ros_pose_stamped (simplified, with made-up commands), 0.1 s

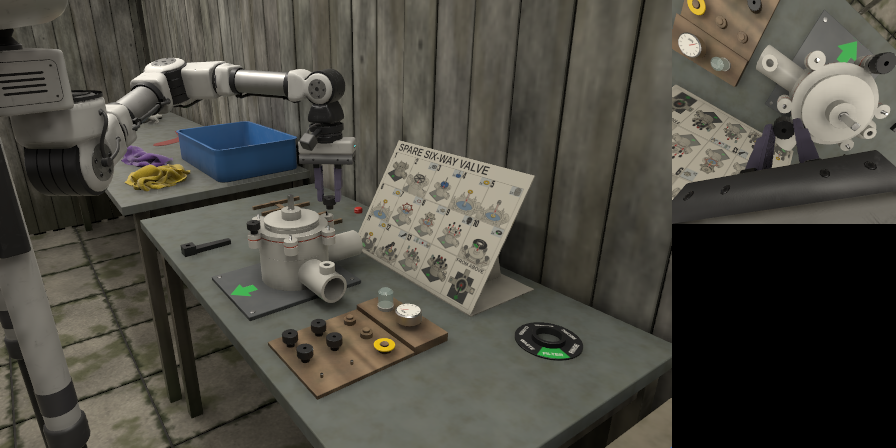R 697 -95 973, 0 0 -100, -63 78 0, 26. Base. Camera 50 -892 1310, 60 72 -37, 76 -65 -3
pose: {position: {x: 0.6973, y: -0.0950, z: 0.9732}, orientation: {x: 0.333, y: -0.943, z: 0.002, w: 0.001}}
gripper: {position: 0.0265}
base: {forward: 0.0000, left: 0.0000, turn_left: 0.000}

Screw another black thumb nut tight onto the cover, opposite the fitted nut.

pose: {position: {x: 0.7281, y: -0.0495, z: 0.9703}, orientation: {x: 0.520, y: -0.854, z: 0.000, w: 0.001}}
gripper: {position: 0.0158}
